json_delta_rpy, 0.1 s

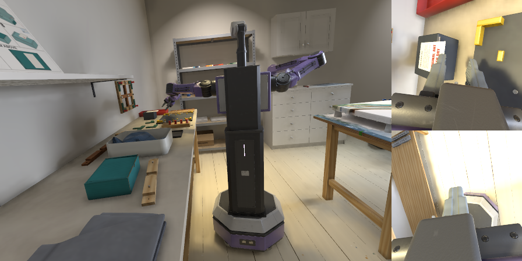R 483 -160 177, 30 35 -89, 16 -93 -32, 0. L 532 773 106, 36 74 -57, 11 -64 -76, 34. Base. Camera -1348 -16 363, 94 24 -25, 23 -97 -9

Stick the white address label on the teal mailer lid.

{"left": {"position": {"x": -0.4, "y": 1.5, "z": -0.1}}}
